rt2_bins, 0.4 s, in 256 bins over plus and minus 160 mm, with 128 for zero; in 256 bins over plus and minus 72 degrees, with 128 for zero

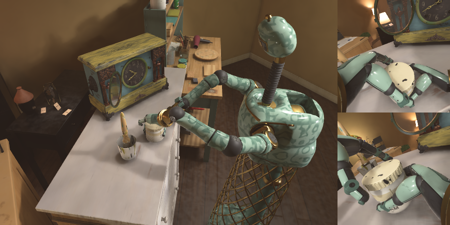R 530 173 27, 8 94 -34, 100 -9 0, 69, tips 13 -3 105, 17 79 107, 3 79 106. L 527 170 78, 4 -50 -86, -100 -4 -2, 81, tips 14 16 101, 18 -91 104, 4 -95 103. Camera 351 907 760, 12 -76 -64, -99 -15 0

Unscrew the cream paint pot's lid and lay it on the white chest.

0 129 127 128 128 128 128 81 128 127 129 129 128 129 128 128 128 129 127 128 128 128 111 0 128 128 128 128 128 128 128 128 128
